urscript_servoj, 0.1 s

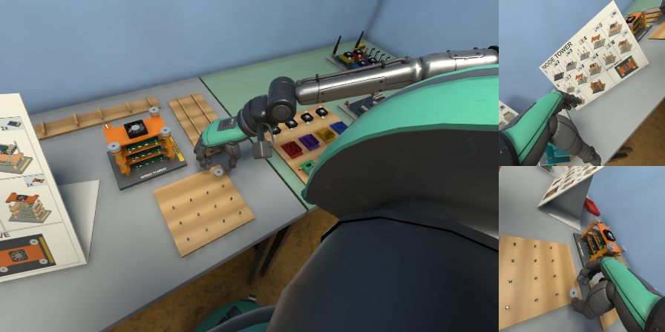R joints 48 100 -66 133 76 -28 2, 375 -282 51, 3 1 -100, 81 59 3, 31, tips 15 24 124, 23 70 125, 6 70 125, -10 40 66, -22 39 60. L joints 59 116 -50 127 116 -48 -17, 383 372 213, 0 0 -100, -88 48 0, 96, tips 15 12 123, 21 -106 124, 4 -106 125, -13 -107 122, -28 -104 102. Torso joints 237. Base. Head -46 46. Camera 112 -58 483, 38 -50 -78, -71 -70 9
servoj([0.8340, 1.7521, -1.1576, 2.3215, 1.3210, -0.4804, 0.0405]) # right
rq_move(172) # right
set_thumb([0.015, 0.024, 0.124]) # right
set_index([0.023, 0.070, 0.125]) # right
set_middle([0.006, 0.070, 0.125]) # right
set_ring([-0.010, 0.040, 0.066]) # right
set_little([-0.022, 0.039, 0.060]) # right
servoj([1.0296, 2.0233, -0.8779, 2.2080, 2.0165, -0.8403, -0.3039]) # left
rq_move(0) # left
set_thumb([0.015, 0.012, 0.123]) # left
set_index([0.021, -0.106, 0.124]) # left
set_middle([0.004, -0.106, 0.125]) # left
set_ring([-0.013, -0.107, 0.122]) # left
set_little([-0.028, -0.104, 0.102]) # left
set_torso([0.237])
set_base([0.000, 0.000, 0.0000])
set_head([-0.7992, 0.8038])

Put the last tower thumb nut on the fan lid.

servoj([0.8294, 1.7464, -1.1625, 2.3172, 1.3080, -0.4749, 0.0464]) # right
rq_move(173) # right
set_index([0.024, 0.070, 0.125]) # right
set_middle([0.006, 0.071, 0.125]) # right
set_little([-0.021, 0.039, 0.059]) # right
